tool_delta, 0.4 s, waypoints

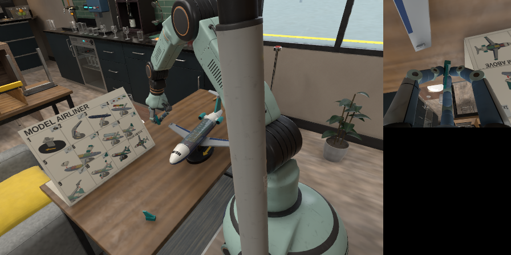R -194 531 907, -16 98 11, -97 -13 -21, 10, tips 0 -15 145, 11 6 144, -10 6 144. Base. Camera 631, -3 54 84, 100 5 0

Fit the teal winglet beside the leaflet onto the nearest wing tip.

R507468476515492568490t500505498i495495497m504497498 B500500500
